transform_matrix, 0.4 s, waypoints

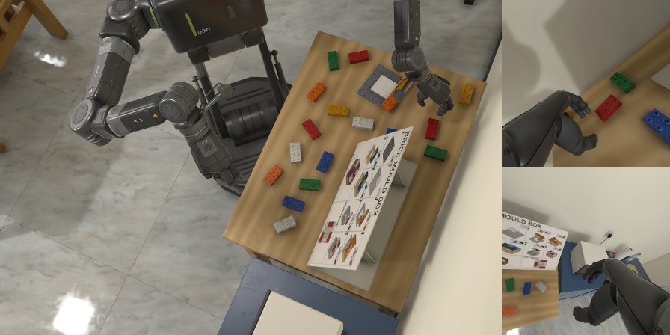R 511 -80 447, 0 0 -100, 97 26 0, 54, tips 15 12 124, 23 81 125, 6 81 125, -10 40 66, -22 39 59. L 375 545 55, -1 -1 -100, -69 -72 1, 40, tips 15 -20 124, 24 -75 125, 6 -75 125, -10 -40 66, -21 -39 59. Base. Camera 1061 42 1801, -36 -4 -93, 27 95 -15
right matrix: -0.258 0.966 0.000 0.511 0.966 0.258 -0.005 -0.080 -0.004 -0.001 -1.000 0.447; gripper: 0.054; thumb: 0.015 0.012 0.124; index: 0.023 0.081 0.125; middle: 0.006 0.081 0.125; ring: -0.010 0.040 0.066; little: -0.022 0.039 0.059
left matrix: 0.720 -0.694 -0.007 0.375 -0.694 -0.719 -0.013 0.545 0.004 0.014 -1.000 0.055; gripper: 0.040; thumb: 0.015 -0.020 0.124; index: 0.024 -0.075 0.125; middle: 0.006 -0.075 0.125; ring: -0.010 -0.040 0.066; little: -0.021 -0.039 0.059
base: 0.000 0.000 0.000

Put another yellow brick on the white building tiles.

right matrix: -0.258 0.966 0.000 0.510 0.966 0.258 -0.004 -0.081 -0.004 -0.001 -1.000 0.448; index: 0.024 0.082 0.125; little: -0.022 0.040 0.059
left matrix: 0.825 -0.565 0.000 0.355 -0.565 -0.825 -0.005 0.665 0.002 0.004 -1.000 0.051; gripper: 0.045; thumb: 0.015 -0.017 0.124; index: 0.024 -0.077 0.125; middle: 0.006 -0.077 0.125; ring: -0.010 -0.041 0.065; little: -0.020 -0.039 0.059
